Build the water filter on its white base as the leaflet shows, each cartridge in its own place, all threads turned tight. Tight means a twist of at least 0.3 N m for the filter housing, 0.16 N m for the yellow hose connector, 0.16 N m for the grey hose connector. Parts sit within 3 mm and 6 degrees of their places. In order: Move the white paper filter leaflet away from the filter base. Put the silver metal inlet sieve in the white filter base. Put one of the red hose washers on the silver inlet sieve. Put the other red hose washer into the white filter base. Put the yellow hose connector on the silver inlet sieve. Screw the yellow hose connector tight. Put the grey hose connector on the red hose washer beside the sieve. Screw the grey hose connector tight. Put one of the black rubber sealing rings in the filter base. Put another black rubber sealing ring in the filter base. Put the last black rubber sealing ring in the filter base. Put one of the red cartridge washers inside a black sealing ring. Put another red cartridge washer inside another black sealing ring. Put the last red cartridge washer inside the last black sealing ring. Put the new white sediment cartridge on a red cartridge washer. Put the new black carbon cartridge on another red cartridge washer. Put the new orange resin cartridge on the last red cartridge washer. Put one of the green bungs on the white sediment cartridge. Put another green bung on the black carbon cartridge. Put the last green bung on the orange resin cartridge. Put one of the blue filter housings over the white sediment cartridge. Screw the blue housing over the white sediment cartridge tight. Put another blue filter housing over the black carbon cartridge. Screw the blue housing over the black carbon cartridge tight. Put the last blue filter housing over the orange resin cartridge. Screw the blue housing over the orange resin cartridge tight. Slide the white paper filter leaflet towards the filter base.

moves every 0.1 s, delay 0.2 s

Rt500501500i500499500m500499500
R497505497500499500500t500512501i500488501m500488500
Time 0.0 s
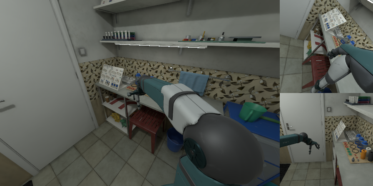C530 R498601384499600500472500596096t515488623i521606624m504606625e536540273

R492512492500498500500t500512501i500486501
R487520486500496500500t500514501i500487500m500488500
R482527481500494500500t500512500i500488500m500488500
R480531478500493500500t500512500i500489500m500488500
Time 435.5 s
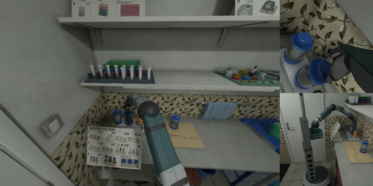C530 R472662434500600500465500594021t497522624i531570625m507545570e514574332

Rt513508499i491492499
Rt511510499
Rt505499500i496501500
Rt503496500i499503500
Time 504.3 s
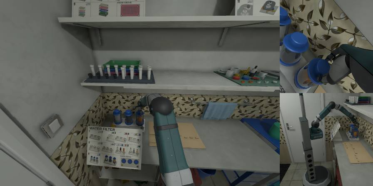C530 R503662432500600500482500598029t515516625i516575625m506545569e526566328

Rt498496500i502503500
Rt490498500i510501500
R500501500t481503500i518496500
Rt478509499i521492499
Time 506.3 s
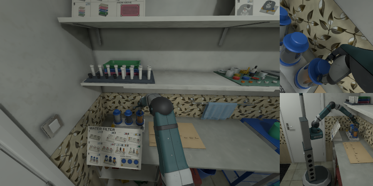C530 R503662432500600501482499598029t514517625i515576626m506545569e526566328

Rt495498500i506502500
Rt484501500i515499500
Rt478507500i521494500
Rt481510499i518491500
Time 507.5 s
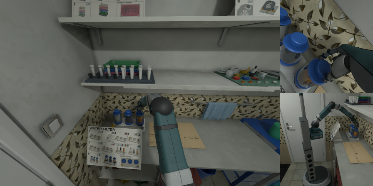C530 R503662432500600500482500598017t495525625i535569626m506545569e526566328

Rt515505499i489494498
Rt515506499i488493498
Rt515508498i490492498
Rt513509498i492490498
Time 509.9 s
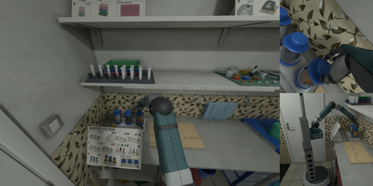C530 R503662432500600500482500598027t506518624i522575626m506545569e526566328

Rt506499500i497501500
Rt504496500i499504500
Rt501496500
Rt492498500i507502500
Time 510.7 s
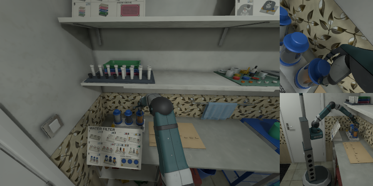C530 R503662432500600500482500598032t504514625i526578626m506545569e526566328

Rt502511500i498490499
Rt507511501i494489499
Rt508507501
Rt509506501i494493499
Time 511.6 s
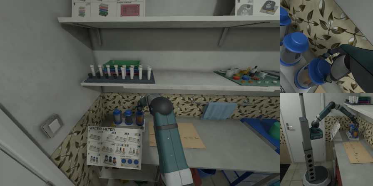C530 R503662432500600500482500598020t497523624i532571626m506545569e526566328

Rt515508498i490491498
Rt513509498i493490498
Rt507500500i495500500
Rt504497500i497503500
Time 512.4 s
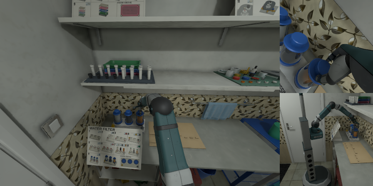C530 R503662432500600500482500598033t517514624i513579626m506545569e526566328

Rt480510499i519491500
Rt489510499i511491499
Rt499511500i502490499
Rt505511501i495489499
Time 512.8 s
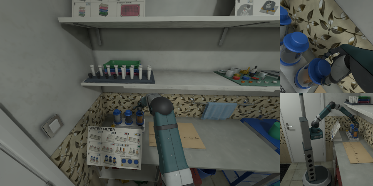C530 R503662432500600500482500598027t496517624i534575626m506545569e526566329

Rt507510501i494490499
Rt508506501i493492499
Rt510505500i493493498
Rt511504500i491494498
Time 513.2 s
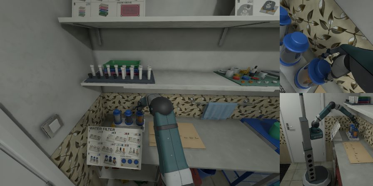C530 R503662432500600500482500598016t494525624i536568626m506545569e526566329

Rt513504500i490495498
Rt515504499i489495498
Rt516506499i489493498
Rt515507499i489492499
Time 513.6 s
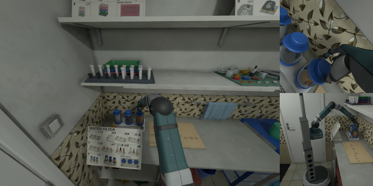C530 R503662432500600500482500598022t499522624i530572626m506545569e526566328

Rt513509499i491491499
Rt510510499
Rt505498500i497501500
Rt503496500i499504500
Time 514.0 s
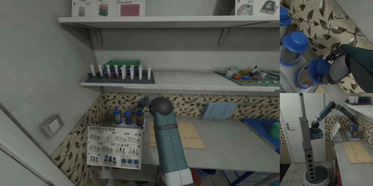C530 R503662432500600500482500598029t512517625i516576626m506545569e526566329

Rt500496500i502503500
Rt491499500i510501500
Rt481503500i518496500
Rt478509499i521492500
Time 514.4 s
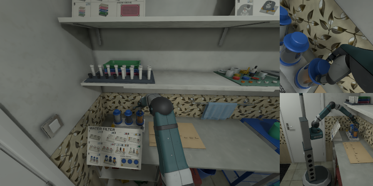C530 R503662432500600500482500598033t517514625i513579626m506545569e526566329

Rt485510499i514491500
Rt495511499i504491499
Rt504511500i497490498
Rt507511500i494489498
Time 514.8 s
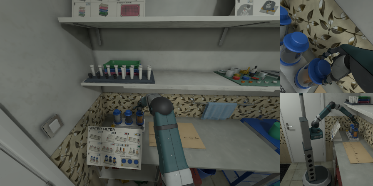C530 R503662432500600500482500598024t494519624i537573626m506545569e526566329

Rt508507501i494491499
Rt508505501i493492499
Rt510504500i492493498
Rt512504500i490494498
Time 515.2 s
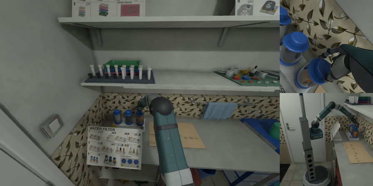C530 R503662432500600500482500598016t495525624i536569626m506545569e526566329

Rt514504499i489494498
Rt516505499i489494498
Rt516507499i489492498
Rt514508499i490491498
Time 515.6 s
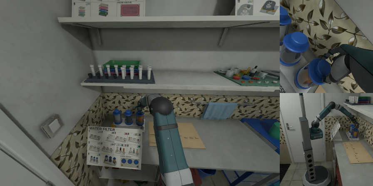C530 R503662432500600500482500598023t500521624i528573626m506545569e526566328

Rt512510499
Rt506500500i496500500
Rt504497499i498503500
Rt502496500i499503500
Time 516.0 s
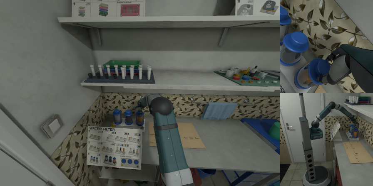C530 R503662432500600500482500598029t514517625i515576626m506545569e526566328

Rt495497500i506502500
Rt484501500i515498500
Rt478507500i521493500
R500501500t481510499i518491500
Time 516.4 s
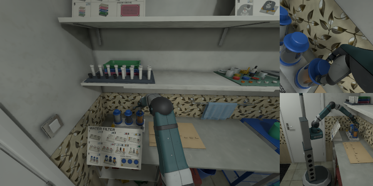C530 R503662432500600500482500598034t516513625i515580626m506545569e526566329

Rt491511499i508491500
R500500500t501511500i500490499
Rt507511501i495489499
Rt509508501i494491498
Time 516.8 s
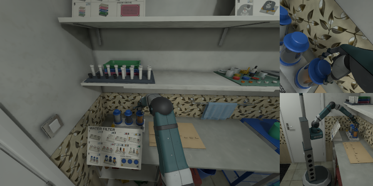C530 R503662432500600500482500598021t492522624i537571626m506545569e526566329

Rt509506501
Rt509505500i492493498
Rt512504500i491494498
Rt513504499i489495498
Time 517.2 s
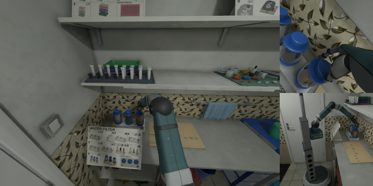C530 R503662432500600500482500598017t495524624i536569626m506545569e526566329

Rt515505499i489494498
Rt515506499i488493498
Rt515508499i490492499
Rt513509499i492491499
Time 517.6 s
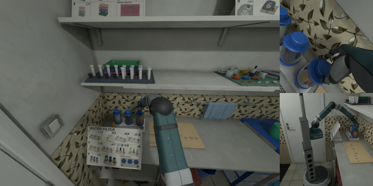C530 R503663432500600500482500598026t504519624i525574626m506545569e526566328

Rt508500500i495500500
Rt505498500i498502500
Rt503496500i499504500
Rt498497500i503503500
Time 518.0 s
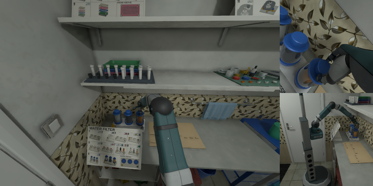C530 R503663432500600500482499598030t516516625i514577626m506545569e526566329

Rt488499500i511500500
Rt479504500i519495500
Rt478509499i520491500
Rt486510499i512491500
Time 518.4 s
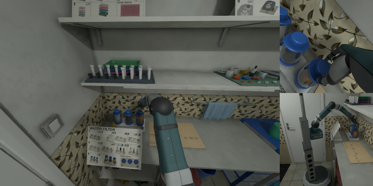C530 R503662432500600500482500598034t509513625i521579626m506545569e526566329

Rt498511500i503490499
Rt505512501i496489499
Rt507511500i494489498
Rt509507501i494492499
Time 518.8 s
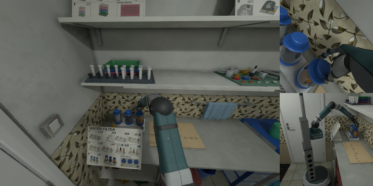C530 R503662432500600500482500598018t493524624i537569626m506545569e526566329

Rt509505500i493493498
Rt511504500i491494498
Rt513504500i490495498
Rt514504499i489495498
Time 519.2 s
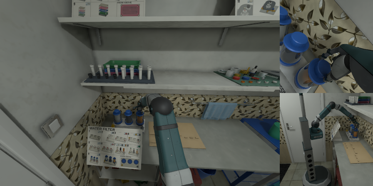C530 R503662432500600500482500598017t495525624i535569626m506545569e526566328

Rt515505499i489494498
Rt515507499i489492498
Rt514509499i491491499
Rt511510499
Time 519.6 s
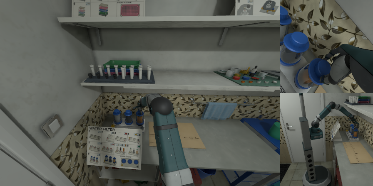C530 R503663432500600500482500598027t506518624i522575626m506545569e526566328

Rt506499500i497501500
Rt503496500i499504500
R501500500t501496500i500504500
Rt492498500i507502500
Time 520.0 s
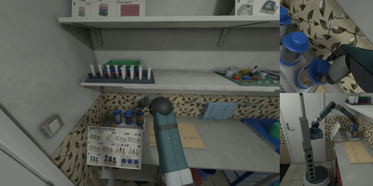C530 R503663432500600500482499598030t516516625i514577626m506545569e526566329

Rt483502500i517497500
R500500500t478508499i522492499
Rt483510499i516490500
Rt493510499i506491499
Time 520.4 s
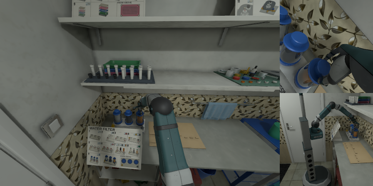C530 R503663432500600500482500598034t508513625i522579626m506545569e526566329

Rt502511500i498490499
Rt507511501i494489499
Rt508507501i494491499
Rt509506501i494493499
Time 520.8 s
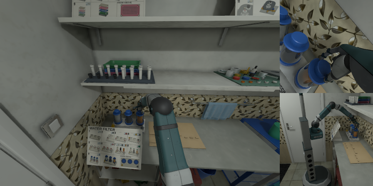C530 R503663432500600500482500598016t494525624i536568626m506545569e526566329

Rt510505500i493494498
Rt512504500i491494498
Rt514504499i489495498
Rt515505499i488494498
Rt516506499i489493498
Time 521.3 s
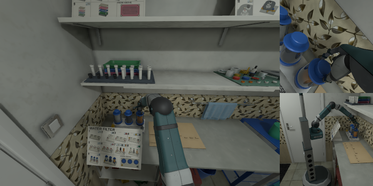C530 R503663432500600500482500598020t497523624i532571626m506545569e526566329

Rt514508499i490492498
Rt512510499i493490499
Rt507500500i495500500
Rt505498500i498503500
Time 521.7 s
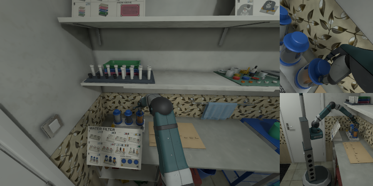C530 R503663432500600500482500598028t510517625i518576626m506545569e526566329

Rt503496500i499504500
Rt496497500i504502500
Rt486500500i513499500
Rt478506500i520494500
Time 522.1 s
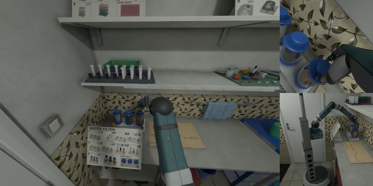C530 R503663432500600500482500598033t517514625i513579626m506545569e526566329

Rt480510499i519491500
Rt489511499i511491500
Rt499511500i501490499
Rt506511500i495489498
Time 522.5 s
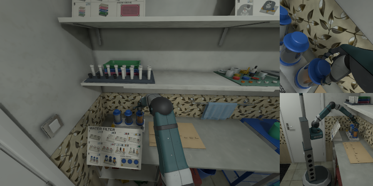C530 R503663432500600500482500598027t496517625i534574626m506545569e526566329

Rt507510500i494490498
Rt509506501i494492499
Rt510505501i493493499
Rt511504500i491494498
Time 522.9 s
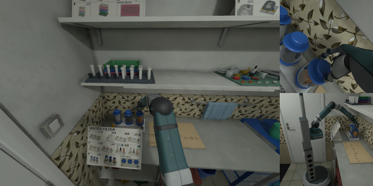C530 R503663432500600500482500598016t494525624i536568626m506545569e526566329

Rt513504500i489495498
Rt515504499i489494498
R501500499t516506499i489493498
Rt516508499i490492498
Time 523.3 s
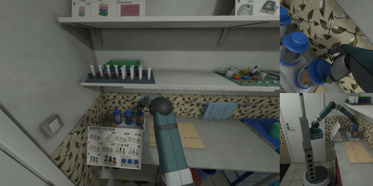C530 R503663432500600500482500598022t498521624i530572626m506545569e526566329

Rt514509499i492491499
Ri495490499
Rt506498500i497501500
Rt504495500i499503500
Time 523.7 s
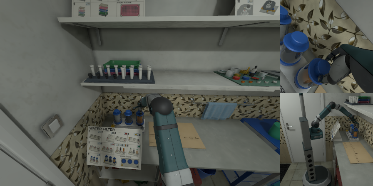C530 R503663432500600501482499598029t512517625i517576626m506545569e526566329

Rt500496500i501503500
Rt490499500i509501500
Rt481504500i518496500
Rt478509499i521492499
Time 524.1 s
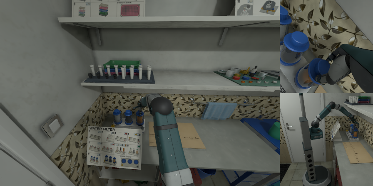C530 R503663432500600500482500598034t517513625i514579626m506545569e526566329

Rt485510499i514491500
Rt495510499i505491499
Rt504511500i497490499
Rt507511500i494489498
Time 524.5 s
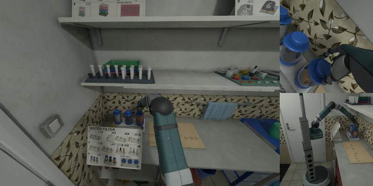C530 R503663432500600500482500598024t493520624i536573626m506545569e526566329

R500500500t508506501i494491499
Rt508505501i493492499
Rt510504501i492493499
Rt512504500i490494498
